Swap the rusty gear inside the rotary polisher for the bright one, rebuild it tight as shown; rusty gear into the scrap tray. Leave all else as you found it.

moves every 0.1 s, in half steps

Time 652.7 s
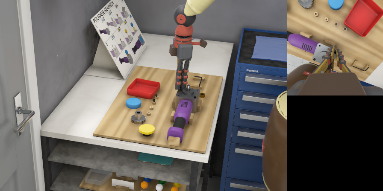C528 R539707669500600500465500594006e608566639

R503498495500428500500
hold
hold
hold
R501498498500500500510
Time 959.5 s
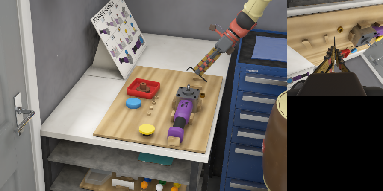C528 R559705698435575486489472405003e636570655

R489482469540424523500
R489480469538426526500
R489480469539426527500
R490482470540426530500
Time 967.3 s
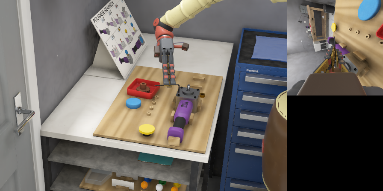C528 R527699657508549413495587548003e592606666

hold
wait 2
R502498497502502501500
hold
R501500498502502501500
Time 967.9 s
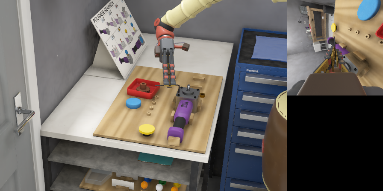C528 R527699656507549413495587549003e593606666

R501502498
R501504498
R502502497
R504502498
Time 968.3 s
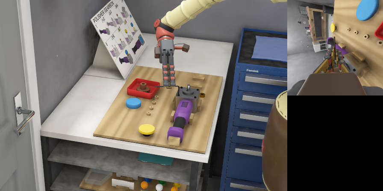C528 R527700656507549413495587549003e593606666

R504502498
R501502498
R501500498
R502500497
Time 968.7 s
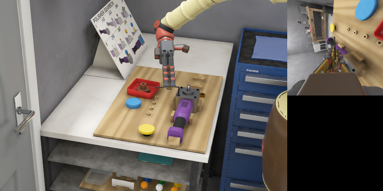C528 R527701657507549413495587549003e593607666

hold
R502498497
hold
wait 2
R504496505500522500500
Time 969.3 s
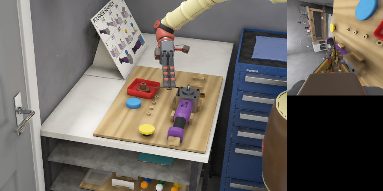C528 R527701657506549413495587549003e593607666

R507496512500546500500e551474502
R511496516502558501500e569464496
R512496515502556501500
R513496513499556497500
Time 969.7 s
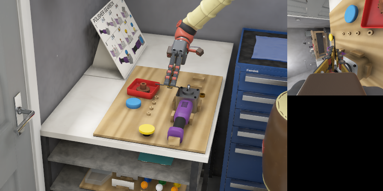C528 R529701660471549418513587547003e606599665

R513496513500556496500
R516496512500556496500
R517496511499552494500
R515496507498534496500
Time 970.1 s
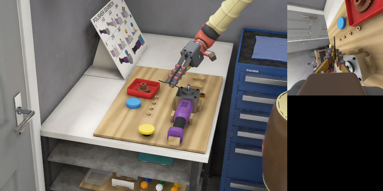C528 R531701662443549434529587539003e619591659

hold
hold
R504496500498500496500
hold
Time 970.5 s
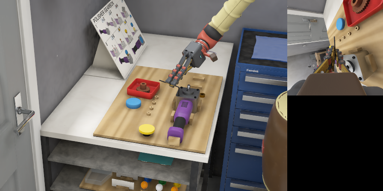C528 R531701662442549435530587539003e621590657

hold
R502496497498484496500
R497494493498468496500
R497492493498470496500
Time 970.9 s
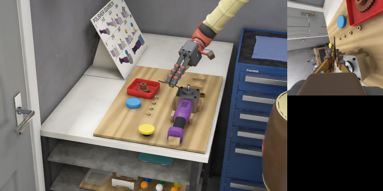C528 R530701662452550428527587542003e617592660

R503488492498480499500
R510480488501480503500
R515474481502466501500
R516474475500446500500
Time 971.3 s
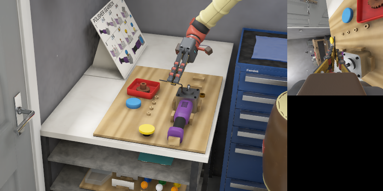C528 R533698659466550420518587546003e614593662

R520480468498426499500
R526486462498410499500
R531490458500400500500
R535494456500396500500
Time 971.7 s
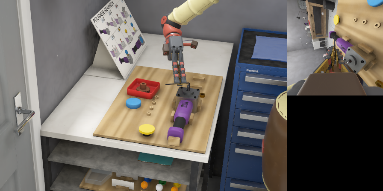C528 R538695653519550415488587549003e598600663

R537498457500398500500
R535504460498406499500
R530506467498416499500
R522510476498434499500
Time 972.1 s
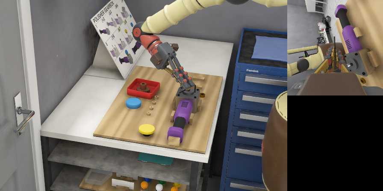C528 R543697646564549442462587532003e583607653

R515510484500454500500
R510510492500474500500
R507504497500488500500
hold
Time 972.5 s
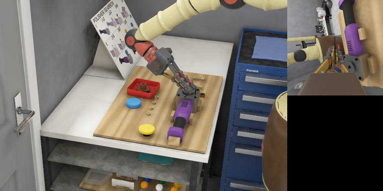C528 R545699644573549453458587526003e579609647

R503498499
hold
hold
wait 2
R503498502
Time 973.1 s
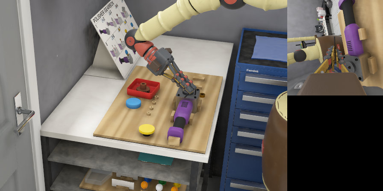C528 R545699644573549453458587526003e578610647

Re489500502
hold
hold
hold
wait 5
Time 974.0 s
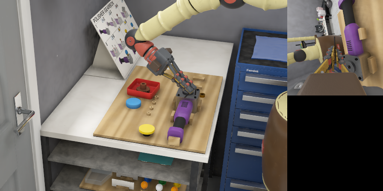C528 R545699644573549453458587526003e578609647

R502496501499502502500
R502498501498504503500
R502500501497504501500
R504502500
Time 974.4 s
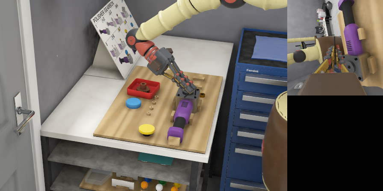C528 R545699645572549451458587525003e579609648

R503504499500502500500
hold
R503502499
R503502499
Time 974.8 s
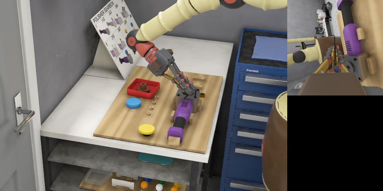C528 R545701645572549451458587526003e578609648

R503504499
hold
R503500499
R503498499
hold
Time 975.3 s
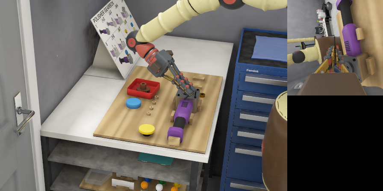C528 R545701645572549451458587526003e578610648

hold
R498496506500522500500
R495496511500544500500
R494496517499558502500
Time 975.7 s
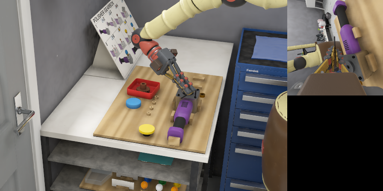C528 R544701646561549438464587533003e581609652

R494496517500558500500
R495496518501558498500
R496496517501556498500
R498496518503556499500
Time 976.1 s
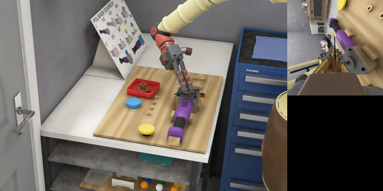C528 R543701650531549418479587544003e590605661

R501496517504552498500
R501496513502536497500
hold
hold
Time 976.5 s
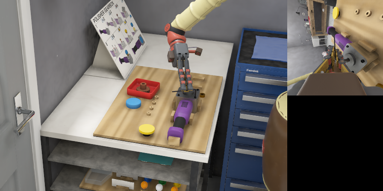C528 R543701651514549414488587548003e598600664

hold
R500496496501484498500
R501494491500470500500
R502488494501474498500
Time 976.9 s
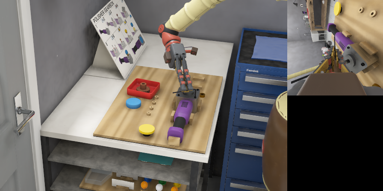C528 R543701650526549416483587546003e594602663

R502480501500492500500
R499464513501510503500
R497454524502524501500
R486452544500544500500
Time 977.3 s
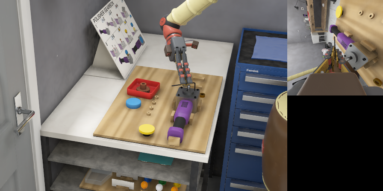C528 R542694654517550415487587548003e597599663

R480460561500560500500
R475476577500572500500
R475494581500578500500
R478516571500572500500
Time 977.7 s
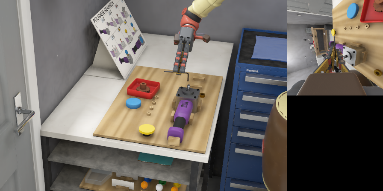C528 R536691669474549417512587547003e609592668

R482530558500558500500
R487534539501540498500
R493530522503524499500
R497520508
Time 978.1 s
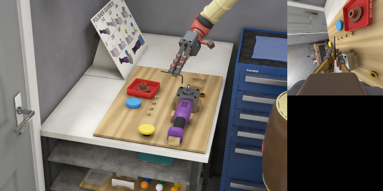C528 R534698677454549426523587543003e615593670

R500510500502504501500
hold
hold
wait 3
R500496496
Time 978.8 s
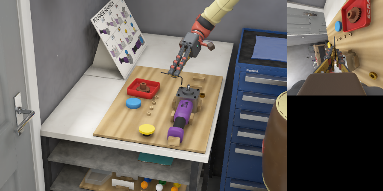C528 R534699677454549426523587543003e615593670

hold
hold
R502498497
hold
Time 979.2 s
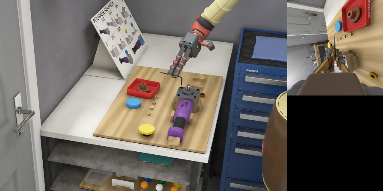C528 R534699677454549426523587543003e615593670

hold
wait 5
R504496498503502499500
R505496496507504500500
R505498496
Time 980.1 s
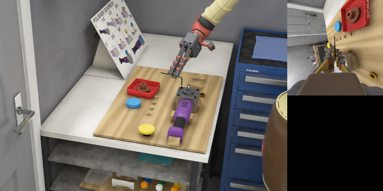C528 R534699677453551428524586544003e616592669

hold
R501502498
R500504500
R501504498
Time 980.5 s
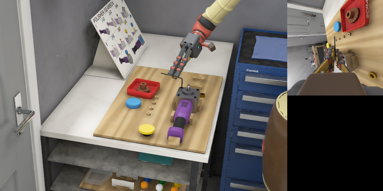C528 R534700677453551428524586545003e616592669

R504502498500502500500
R504500498
R502500497
R502500497
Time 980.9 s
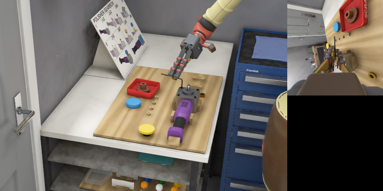C528 R534701677452551429525586545003e616592669

hold
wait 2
R502496497
R502494497
R502492497
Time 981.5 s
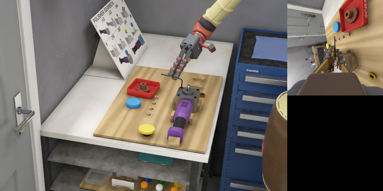C528 R534701677452551429525586545003e616592669

R501492498
R501492498
R501496498
hold
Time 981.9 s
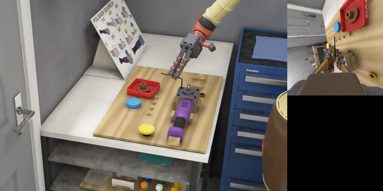C528 R534700677452551429525586545003e616592669

R501500498
R501500498
R502502497
hold
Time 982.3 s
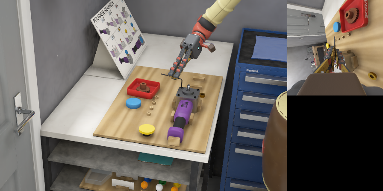C528 R534701677452551429525586545003e616592669

R502500497
hold
hold
hold
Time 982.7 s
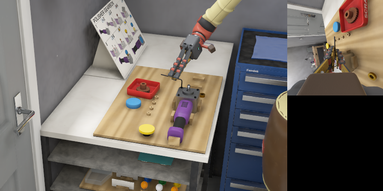C528 R534701677452551429525586545003e616593669

R508496503500522500500
R513496506500544500500
R519494507502558501500
R519494507501556498500
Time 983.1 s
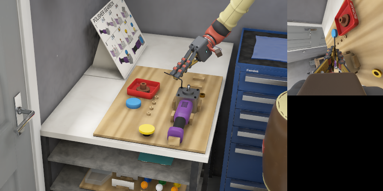C528 R536701678432551447536586536003e623588663

R520496506498554496500
R519496503498554496500
R522496502498556496500
R522496500498552496500
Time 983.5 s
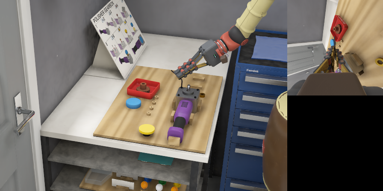C528 R539701679417550478547586520003e633582650

R517498499498534496500
hold
hold
hold
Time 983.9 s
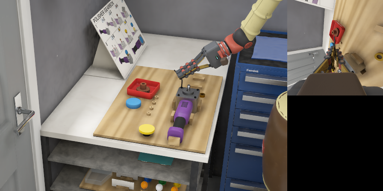C528 R540701679415551486549586515003e637580644

R499496497497482501500e487508525
R495496497497468498500
R496494500494474498500
R501490498494492498500
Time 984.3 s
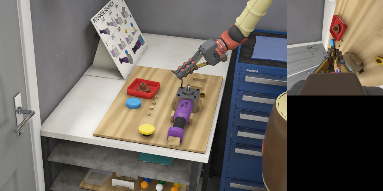C528 R539701680419551472548586519003e634581650

R506486502493508496500
R510482504485516490500
R511484512472526485500
R514490519463534479500
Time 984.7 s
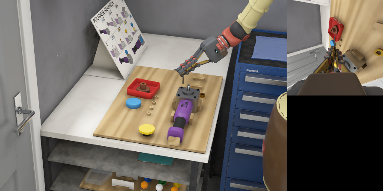C528 R541698681420554475556583501003e635578649

R518494521456540477500
R519498522451544476500
R519500522450548475500
R521502523450552475500
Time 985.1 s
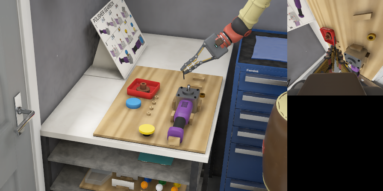C528 R545699686423560480562565455003e635574650

R522502521448554477500
R522502521447554478500
R521504523449556479500
R521504523449558479500
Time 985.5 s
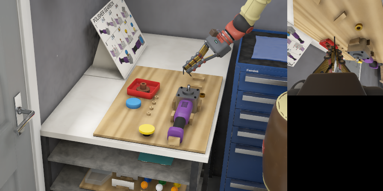C528 R549700691426566486544532416003e634569652

R521506523449560479500
R521506523450560482500
R521508523451562483500
R522508521451562483500
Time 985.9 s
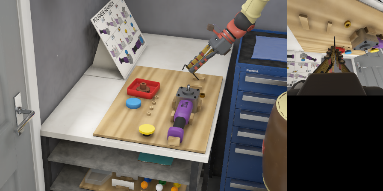C528 R553702696430571492506495400003e634566655

R521508523451564483500
R521510523452566486500
R523512524454568487500
R524514522454568487500
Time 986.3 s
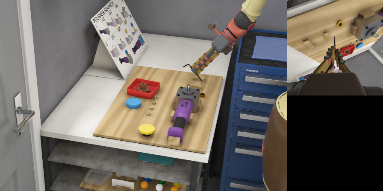C528 R557705702435576497460463416003e633564657

R524514522455568488500
R523516524455570488500
R523518524456572491500
R521522523456574491500
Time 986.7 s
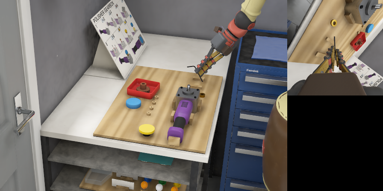C528 R561709707441581502425447460003e631563661

R522528521459572490500
R520532520462564492500
R516536515468552494500
R512534510476540497500
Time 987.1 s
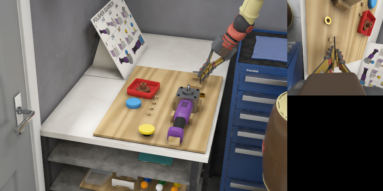C528 R565717711447585504416447508003e628565668

R508528505485526498500
R506522502492514497500
R503512499
R502506497500502500500
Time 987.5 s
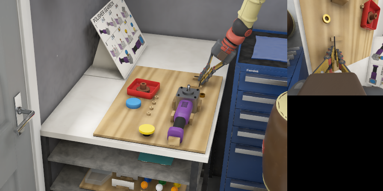C528 R565721712448586504416449518003e625568671

hold
hold
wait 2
R501498498500500500510
R501498498500500500506
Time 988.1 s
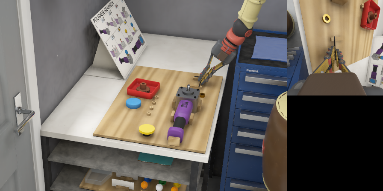C528 R565722712448585504416448519003e625569671

hold
hold
hold
hold
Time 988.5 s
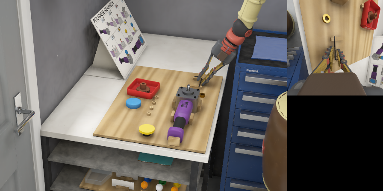C528 R565722712448585504416448519012e625569672

R504492498
R509484496
R512478496
R509478496502498501500
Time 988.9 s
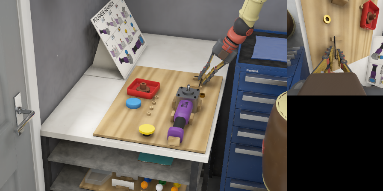C528 R567720712448585504416448519012e627567670

R502478497506490499500
R500476493509482496500
R497472486515468495500
R498472480520450494500
